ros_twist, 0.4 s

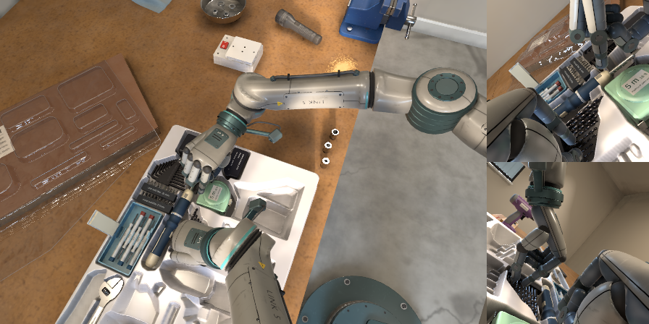R 655 10 118, 5 59 -81, 4 81 59, 0, tips 22 45 80, 18 50 119, 6 37 87, -8 32 78, -19 32 71. L 599 99 79, 0 0 -100, -98 -19 0, 0, tips 15 -38 122, 16 -58 121, 6 -36 87, -9 -32 78, -18 -32 70. Camera 440 162 738, 25 -36 -90, -84 -54 -2

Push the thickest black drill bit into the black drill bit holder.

right_twist: {linear: {x: 0.000, y: 0.000, z: 0.000}, angular: {x: 0.00, y: 0.00, z: 0.00}}
right_gripper: {position: 0.000}
right_thumb: {thumb_x: 0.000, thumb_y: 0.000, thumb_z: 0.000}
right_index: {index_x: 0.000, index_y: 0.000, index_z: 0.000}
right_middle: {middle_x: 0.000, middle_y: 0.000, middle_z: 0.000}
right_ring: {ring_x: 0.000, ring_y: 0.000, ring_z: 0.000}
right_little: {little_x: 0.000, little_y: 0.000, little_z: 0.000}
left_twist: {linear: {x: -0.001, y: 0.000, z: -0.013}, angular: {x: -0.01, y: 0.13, z: 0.00}}
left_gripper: {position: 0.000}
left_thumb: {thumb_x: 0.000, thumb_y: 0.000, thumb_z: 0.000}
left_index: {index_x: 0.000, index_y: 0.000, index_z: 0.000}
left_middle: {middle_x: 0.000, middle_y: 0.000, middle_z: 0.000}
left_ring: {ring_x: 0.000, ring_y: 0.000, ring_z: 0.000}
left_little: {little_x: 0.000, little_y: 0.000, little_z: 0.000}
